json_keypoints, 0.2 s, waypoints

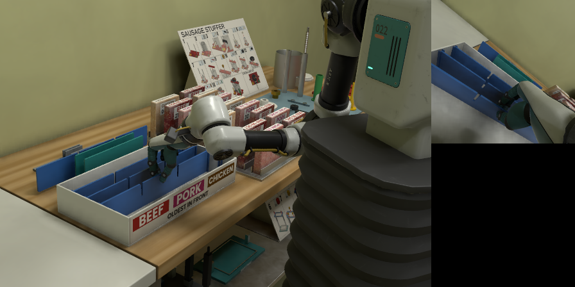R 324 -398 61, 6 -9 -99, 47 -88 11, 0, tips 15 39 124, 24 52 125, 7 53 125, -9 38 59, -22 42 51. Base. Camera 723 692 638, -41 -83 -39, -91 42 6
{"arm": {"points": [317.6, -387.1, 179.9, 319.7, -389.4, 59.5, 329.1, -407.0, 61.7], "thumb": [15.2, 39.0, 123.7], "index": [23.9, 52.1, 125.5], "middle": [6.8, 52.8, 124.9], "ring": [-9.5, 38.0, 58.7], "little": [-22.0, 41.8, 50.5]}, "base": [0.0, 0.0, 0.000]}

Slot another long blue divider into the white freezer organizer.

{"arm": {"points": [317.7, -387.3, 178.9, 319.6, -389.6, 58.5, 329.0, -407.1, 60.7], "thumb": [15.2, 38.0, 123.7], "index": [23.9, 51.0, 125.5], "middle": [6.8, 51.8, 124.9], "ring": [-9.5, 38.0, 58.8], "little": [-21.4, 41.0, 50.9]}}
